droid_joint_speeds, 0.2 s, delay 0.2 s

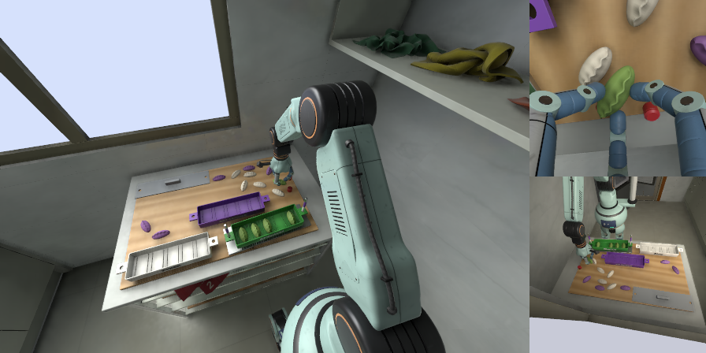R joints 5 41 91 -3 43 39, 537 -59 896, -2 -5 -100, 75 -66 2, 28, tips 0 -23 146, 19 11 146, -19 11 146. Torso joints 302. Base. Camera 44 185 1552, 62 -21 -76, -32 -95 0

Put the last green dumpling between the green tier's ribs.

[-0.13, -0.33, 0.62, -0.13, -0.28, 0.93, 0.91, 0.000, 0.000, 0.000, 0.000, 0.000, 0.000, 0.000, 0.000, 0.000, 0.000, 0.000, 0.000, 0.00]
